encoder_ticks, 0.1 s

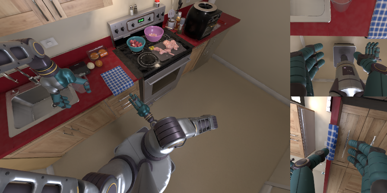R joints 109 100 30 132 -94 -54 106, 512 -242 832, 99 6 16, 16 -19 -97, 75, tips 0 -53 232, 37 50 234, 0 50 235, -37 50 234. L joints -39 19 -25 106 -14 63 111, 582 122 1141, 0 2 -100, 0 -100 -2, 120, tips 0 76 232, 37 -73 234, 0 -73 235, -37 -73 234. Torso joints 62. Camera 26 -41 1747, 39 -29 -87, -60 -80 0
3283,3181,2385,3555,981,1431,3252,75,0,-53,232,37,50,234,0,50,235,-37,50,234,1609,2260,1758,3251,1886,2768,3314,120,0,76,232,37,-73,234,0,-73,235,-37,-73,234,62

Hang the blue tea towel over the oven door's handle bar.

3261,3218,2376,3549,977,1396,3306,75,0,-53,232,37,50,234,0,50,235,-37,51,234,1609,2260,1759,3251,1887,2768,3313,121,0,76,231,37,-73,234,0,-74,235,-37,-73,234,62
